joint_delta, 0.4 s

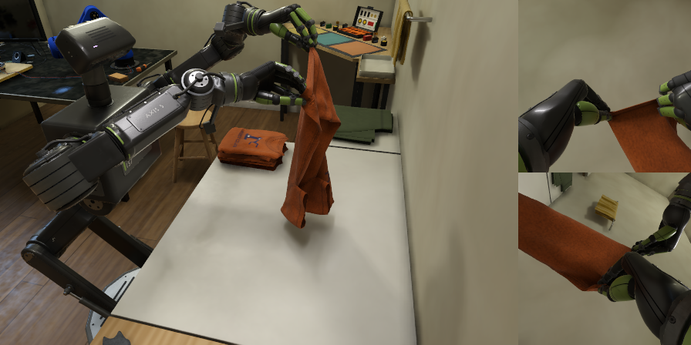R joints 125 42 -95 102 62 -32 -19, 588 -77 450, 97 -3 -24, 7 99 15, 0, tips 13 40 125, 19 51 126, 3 51 125, -13 48 122, -28 49 109. L joints 123 34 -80 94 49 -52 61, 581 49 532, 77 -29 -58, -54 20 -82, 0, tips 13 -39 126, 16 -54 126, 4 -50 127, -12 -47 122, -28 -49 109. Torso joints 322. Base. Camera 697 -836 776, -22 80 -56, 97 25 -2

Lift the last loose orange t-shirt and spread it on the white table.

R523503532417783483381500t505528487i500484492m502492495r500499500l500500500 L499519504531498489508501t504469488i503519493m501509495r500500500l500500500 B500500500
